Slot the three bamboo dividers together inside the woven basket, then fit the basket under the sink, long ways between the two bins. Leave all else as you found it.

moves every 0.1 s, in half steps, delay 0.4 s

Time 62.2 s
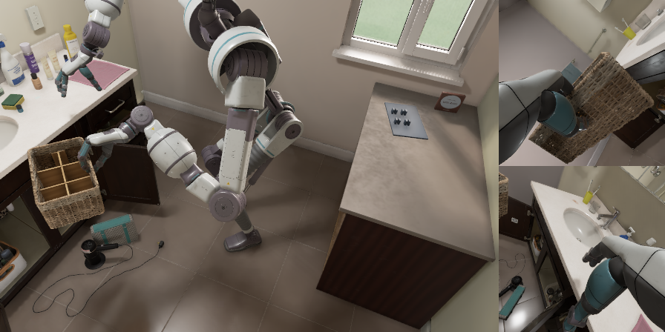C544 R331716578500600500406500466119t521486652i530630654m506630655e383591674 L370733477468580448576554536010t521452653i530419654m505426654e493748450

B504541473
B505541473
B505541474
B505542474
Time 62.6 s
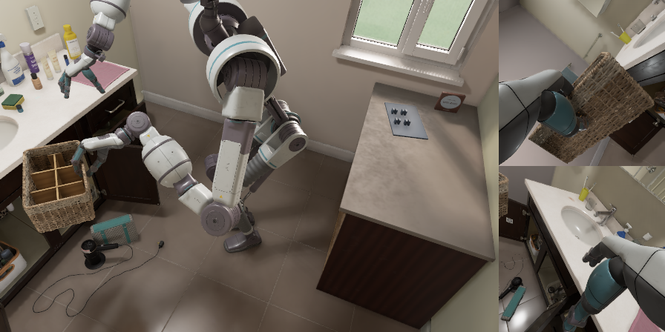C544 R334716575500600500404500473119t521486652i530630654m506630655e392591668 L367733472465580451578554531010t521452653i530419654m505426654e489748438

B505541474
B505541473
B504540474
B504540474
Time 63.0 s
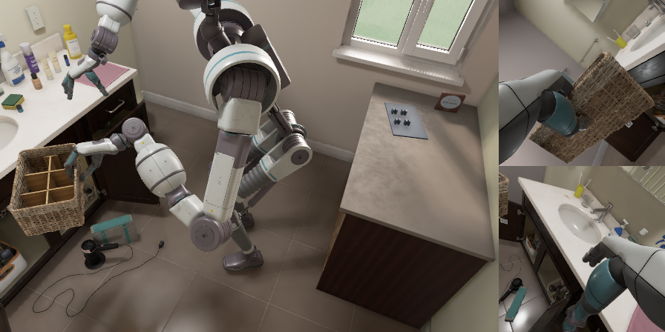C544 R339716571500600500402500482119t521486652i530630654m506630655e406591657 L362733465461580454581554524010t521452653i530419654m505426654e480748419

B504539475
B505538475
B505537476
B504537477
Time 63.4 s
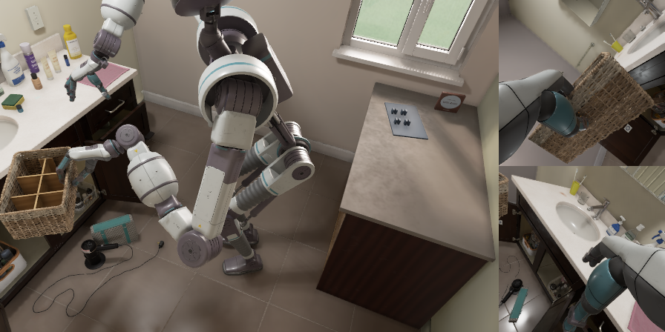C544 R343716567500600500401500489119t521486652i530630654m506630655e417591648 L358733460457580457583554518010t521452653i530419654m505426654e472748405

B503536477
B504534478
B504533479
B503531480
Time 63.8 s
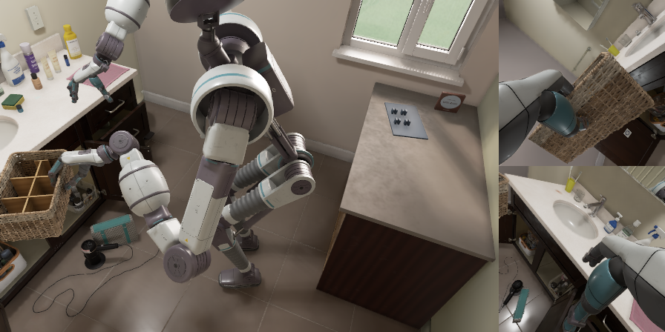C544 R346716563500600500400500496119t521486652i530630654m506630655e423591641 L354733456455580460584554512010t521452653i530419654m505426654e465748395

B503530481
B503528482
B503527482
B503525483
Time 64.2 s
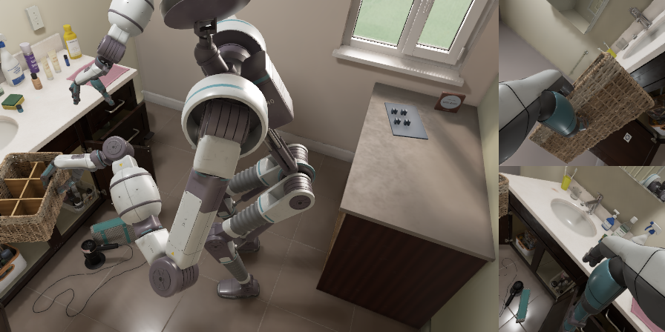C544 R349716559500600500400500503119t521486652i530630654m506630655e433591630 L349733451452580464584554506010t521452653i530419654m505426654e454748381

B503523485
B502521487
B502520488
B501518489
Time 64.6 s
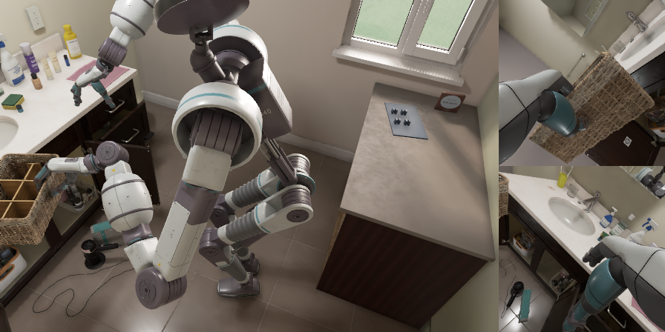C544 R351716556500600500400500509119t521486652i530630654m506630655e439591622 L345733448450580466584554501009t521452653i530419654m505426654e447748373

B501516490
B501513491
B502511492
B501509494
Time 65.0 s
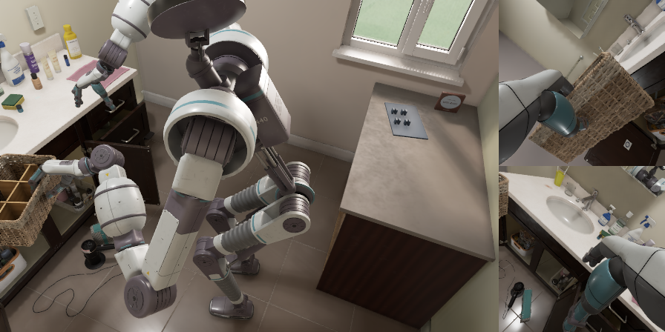C544 R353716553500600500401500512119t521486652i530630654m506630655e442591617 L342733446449580468584554498010t521452653i530419654m505426654e441748367

B501507496
B500505497
hold
hold
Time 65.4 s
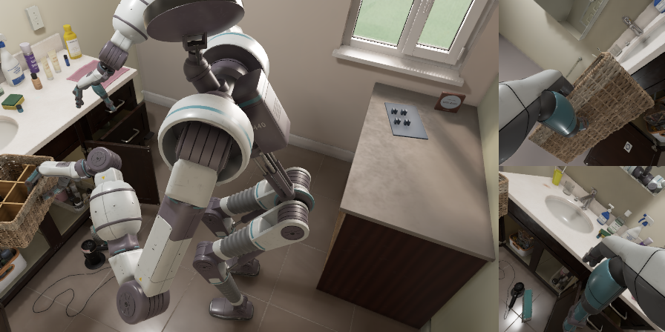C544 R354716552500600500401500515119t521486652i530630654m506630655e445591613 L341733445448580470584554496010t521452653i530419654m505426654e438748364

hold
hold
hold
hold
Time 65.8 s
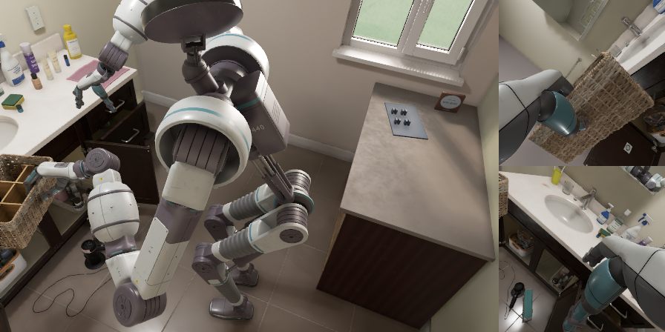C544 R354716551500600500401500516119t521486652i530630654m506630655e445591612 L340733444448580470584554495010t521452653i530419654m505426654e437748363

R506496510500498500500 L506498506500502506500
R511492525500496500500 L507504514500506506500
R522486547500492500500 L513514527500512506500
R531482568500490500500 L516522539500516506500
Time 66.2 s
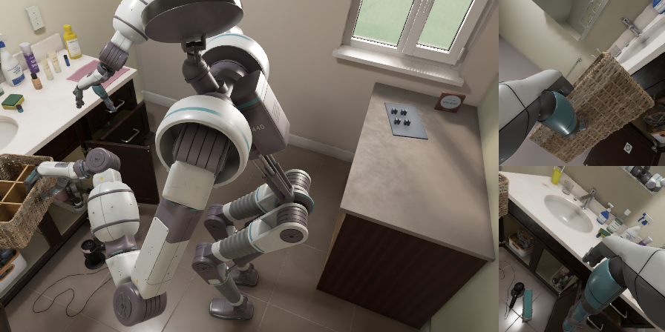C544 R354716552500600500401500516119t521486652i530630654m506630655e445591612 L340733445448580470584554495010t521452653i530419654m505426654e437748363

R536478584500488500500 L524534553498522506500
R540474592500486500500e593474516 L529542563500528504500e515498485
R540474596500484500500e584456498 L531550572500534504500
R540474594500484500500e563436475 L531554575502536504500
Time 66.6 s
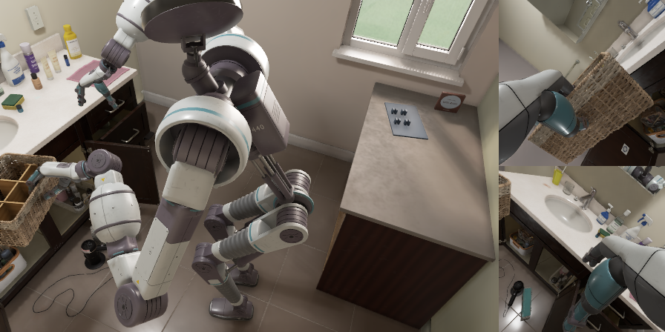C544 R356715557500600500401500512119t521486652i530630654m506630655e451591615 L341735447446580472584554492009t521452653i530419654m505427654e438748363

R536476586500486500500e534420452 L532556578502536504500
R533480576500488500500 L532556578502536504500
R523484557502492498500 L530556579502536504500
R512488535502496498500 L530556579504536504500
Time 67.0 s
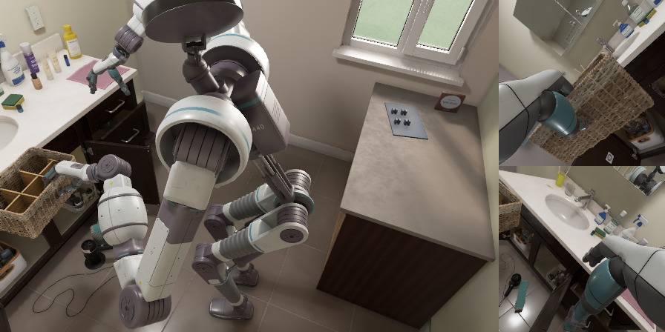C544 R364710576500600500400500502119t521486652i530630654m506630655e471586619 L346745461442580483581553475009t521452653i530419654m505426654e441748360

R505496514 L530556579504538504500
R504500506 L530556579504538504500e486494501
L530554579504536504500e480496507
L530554577504536504500e481498513
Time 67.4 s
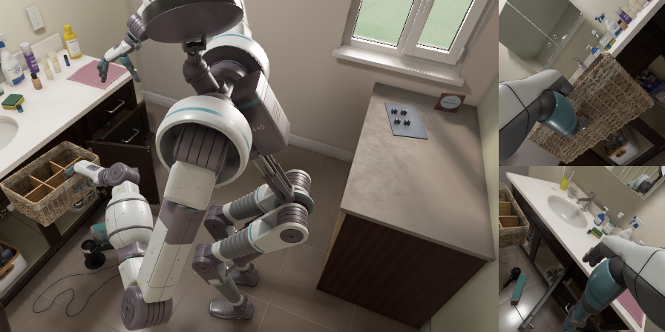C544 R371705592499600500400499492119t521486652i530630654m506630655e474568606 L353760480441580500571552453009t521453653i530419654m505426654e442749360

L527552575504536504500e481500517
L525546569506532502500e481500519
L521536557506526502500e483502519
L518526545504522502500e487502515
